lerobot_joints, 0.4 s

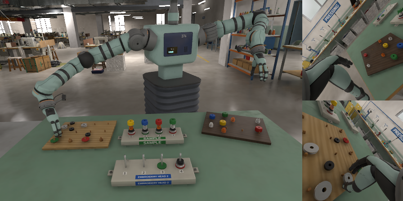R joints -18 71 10 56 135 -63 -53, 262 -702 27, 0 0 -100, 98 18 0, 35, tips 13 16 105, 20 63 106, 5 63 105. L joints 90 92 -96 130 75 -49 65, 427 259 206, 0 0 -100, -94 34 0, 81, tips 13 10 103, 18 -89 104, 3 -90 105. Torso joints 320. Base. Camera 1086 -541 457, -87 31 -37, 35 94 -3
{"right_j1.pos": -17.9, "right_j2.pos": 70.9, "right_j3.pos": 10.3, "right_j4.pos": 56.4, "right_j5.pos": 134.7, "right_j6.pos": -63.0, "right_j7.pos": -53.1, "right_grip.pos": 43, "right_thumb_x.pos": 12.7, "right_thumb_y.pos": 15.6, "right_thumb_z.pos": 104.9, "right_index_x.pos": 19.9, "right_index_y.pos": 62.7, "right_index_z.pos": 105.7, "right_middle_x.pos": 5.4, "right_middle_y.pos": 62.8, "right_middle_z.pos": 105.4, "left_j1.pos": 90.1, "left_j2.pos": 91.9, "left_j3.pos": -96.3, "left_j4.pos": 130.1, "left_j5.pos": 75.3, "left_j6.pos": -48.5, "left_j7.pos": 65.5, "left_grip.pos": 100, "left_thumb_x.pos": 12.7, "left_thumb_y.pos": 10.3, "left_thumb_z.pos": 103.3, "left_index_x.pos": 17.8, "left_index_y.pos": -89.0, "left_index_z.pos": 104.3, "left_middle_x.pos": 3.4, "left_middle_y.pos": -89.5, "left_middle_z.pos": 105.3, "t1.pos": 320.1, "forward.pos": 0.0, "left.pos": 0.0, "turn_left.pos": 0.0}

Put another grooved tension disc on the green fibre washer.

{"right_j1.pos": -17.8, "right_j2.pos": 70.7, "right_j3.pos": 10.2, "right_j4.pos": 56.3, "right_j5.pos": 134.5, "right_j6.pos": -62.8, "right_j7.pos": -53.3, "right_grip.pos": 10, "right_thumb_x.pos": 12.7, "right_thumb_y.pos": 23.9, "right_thumb_z.pos": 105.0, "right_index_x.pos": 19.9, "right_index_y.pos": 51.7, "right_index_z.pos": 105.8, "right_middle_x.pos": 5.4, "right_middle_y.pos": 54.7, "right_middle_z.pos": 105.4, "left_j1.pos": 90.1, "left_j2.pos": 91.9, "left_j3.pos": -96.3, "left_j4.pos": 130.1, "left_j5.pos": 75.3, "left_j6.pos": -48.5, "left_j7.pos": 65.4, "left_grip.pos": 100, "left_thumb_x.pos": 12.7, "left_thumb_y.pos": 10.3, "left_thumb_z.pos": 103.3, "left_index_x.pos": 17.8, "left_index_y.pos": -89.0, "left_index_z.pos": 104.3, "left_middle_x.pos": 3.4, "left_middle_y.pos": -89.5, "left_middle_z.pos": 105.3, "t1.pos": 320.2, "forward.pos": 0.0, "left.pos": 0.0, "turn_left.pos": 0.0}
